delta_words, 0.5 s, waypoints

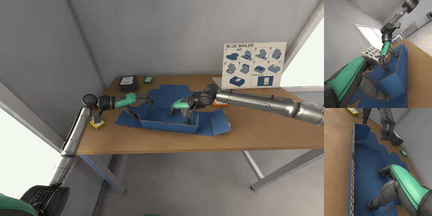R 78 404 391, 3 100 7, -73 -3 69, 90, tips 12 -8 124, 20 99 126, 4 96 125, -13 100 122, -28 98 106. L -94 347 391, 60 79 17, -75 62 -22, 90, tips 16 7 124, 21 -98 125, 4 -99 125, -13 -99 122, -28 -99 105. Base. Camera 420, -2 65 76, 100 3 0

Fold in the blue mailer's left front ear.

R right 3 down 16 tipaway 1 tipleft 1 close 17t503515502i500496501m500499500r500500500l500502500 L right 80 down 2 near 28 cw 19 close 3t497496501i500499500r500499500l500499500 B500500500
